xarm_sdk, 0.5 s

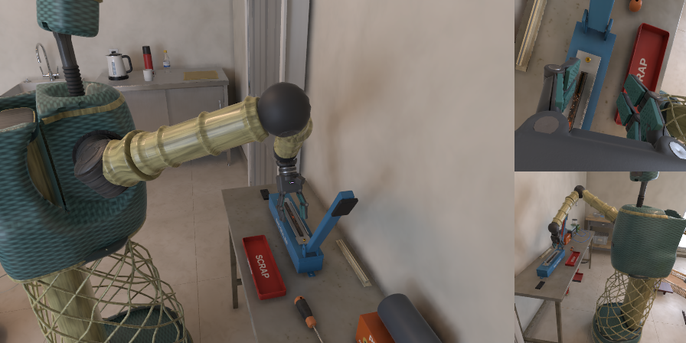R 621 -332 160, -11 -44 -89, -96 28 -2, 66. Base. Camera 15 -1159 884, 43 77 -47, 87 -49 0
arm.set_servo_cartesian([620.6, -332.3, 159.9, -178.9, -27.2, -106.6])
arm.set_gripper_position(497)
base.move(0.0, 0.0, 0.0)

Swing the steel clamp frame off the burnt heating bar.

arm.set_servo_cartesian([668.9, -268.7, 156.1, -178.3, -48.6, -108.9])
base.move(-0.1, 0.0, 0.0)
